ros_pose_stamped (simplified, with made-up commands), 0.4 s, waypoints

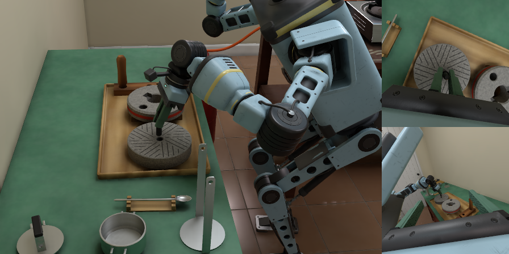R 376 -172 364, 43 90 -7, 90 -43 5, 110. L 522 365 107, 37 9 -92, 25 -97 0, 15. Camera 473 1429 795, -3 -83 -55, -100 2 3
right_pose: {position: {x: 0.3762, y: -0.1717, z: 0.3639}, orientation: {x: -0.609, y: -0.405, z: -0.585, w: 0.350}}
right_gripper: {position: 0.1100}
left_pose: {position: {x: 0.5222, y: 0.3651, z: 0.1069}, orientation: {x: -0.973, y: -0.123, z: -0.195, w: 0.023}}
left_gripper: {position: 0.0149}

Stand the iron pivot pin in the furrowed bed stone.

right_pose: {position: {x: 0.3762, y: -0.1716, z: 0.3638}, orientation: {x: -0.609, y: -0.405, z: -0.585, w: 0.350}}
left_pose: {position: {x: 0.5201, y: 0.3657, z: 0.0965}, orientation: {x: -0.973, y: -0.117, z: -0.196, w: 0.023}}
left_gripper: {position: 0.0000}
